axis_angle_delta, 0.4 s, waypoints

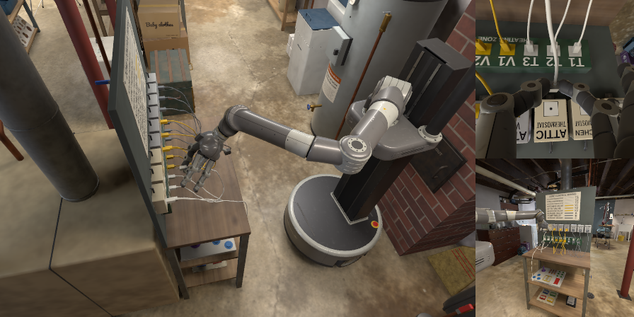R 883 -26 1022, 71 1 -70, 5 100 7, 8, tips 0 -18 175, 30 95 176, 0 14 177, -30 95 176. Base. Camera 949 682 1919, -23 -59 -77, -95 32 3

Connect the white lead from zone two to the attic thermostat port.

position: 3.0 -0.6 2.8; rotation: -0.18 -0.90 0.40 2.2; gripper: 0.0; thumb: 0.0 2.0 -0.9; index: 0.0 0.0 0.0; middle: 0.0 -3.1 -1.6; ring: 0.0 0.0 0.0
